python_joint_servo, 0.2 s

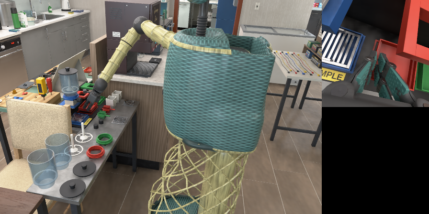R joints 107 51 28 103 -143 -33 95, 771 -439 62, 52 -10 -85, -9 -99 6, 7. Torso joints 729. Base. Camera 126 1157 952, 6 -88 -46, -99 -10 4
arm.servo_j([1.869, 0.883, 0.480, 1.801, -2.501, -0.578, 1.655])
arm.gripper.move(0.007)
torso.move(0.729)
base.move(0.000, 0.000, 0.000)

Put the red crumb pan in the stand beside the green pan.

arm.servo_j([1.852, 0.878, 0.489, 1.783, -2.509, -0.572, 1.660])
arm.gripper.move(0.000)
